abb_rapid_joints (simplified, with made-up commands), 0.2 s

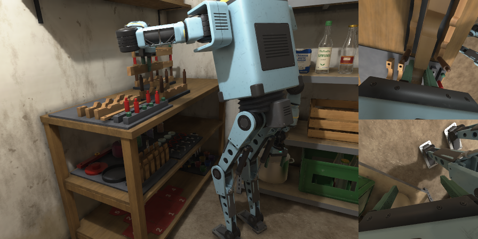R joints -5 15 -38 39 -157 6 -145, -26 -262 396, 6 14 -99, 30 94 15, 110. L joints 93 64 -70 110 87 -100 -17, 440 348 1032, 0 0 -100, -88 -48 0, 24. Torso joints 479. Base. Camera -788 950 1172, 79 -52 -32, -56 -83 -4
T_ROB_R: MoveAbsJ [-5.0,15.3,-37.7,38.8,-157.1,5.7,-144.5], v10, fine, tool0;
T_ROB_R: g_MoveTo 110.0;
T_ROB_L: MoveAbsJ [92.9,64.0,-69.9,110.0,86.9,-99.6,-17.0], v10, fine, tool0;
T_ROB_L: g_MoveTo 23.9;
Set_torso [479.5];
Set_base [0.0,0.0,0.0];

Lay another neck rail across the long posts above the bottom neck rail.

T_ROB_R: MoveAbsJ [-5.0,15.3,-37.8,38.7,-157.0,5.6,-144.5], v10, fine, tool0;
T_ROB_L: MoveAbsJ [92.7,58.2,-69.7,113.7,86.9,-100.8,-7.8], v300, fine, tool0;
T_ROB_L: g_MoveTo 0.7;
